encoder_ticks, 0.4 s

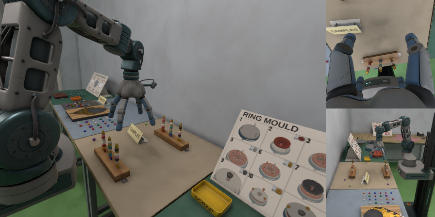R joints 93 -115 11 102 0 68 169, 386 -29 196, 0 0 -100, -83 -55 0, 160, tips 0 -94 157, 94 0 158, 0 94 158, -93 0 157. Torso joints 571. Base. Camera 79 -560 442, 64 71 -31, 76 -65 7
3106,736,2168,3208,2051,2817,3966,160,0,-94,157,94,0,158,0,94,158,-93,0,157,571,0,0,2048

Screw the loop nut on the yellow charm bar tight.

done
